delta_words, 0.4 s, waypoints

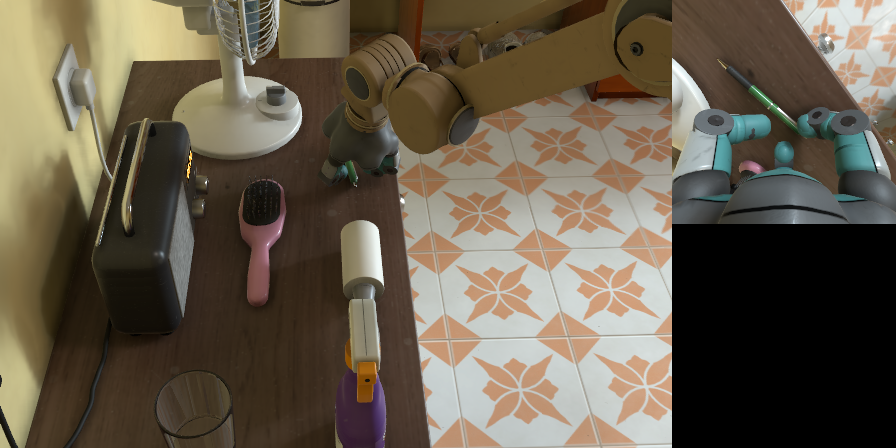R 22 748 875, -14 94 31, 28 33 -90, 32, tips 0 -26 109, 23 13 110, -23 13 110. Camera 1577, 0 71 71, 100 0 0

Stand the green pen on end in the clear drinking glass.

R left 2 down 17 cw 1 open 1t500500500i501500500m499500500
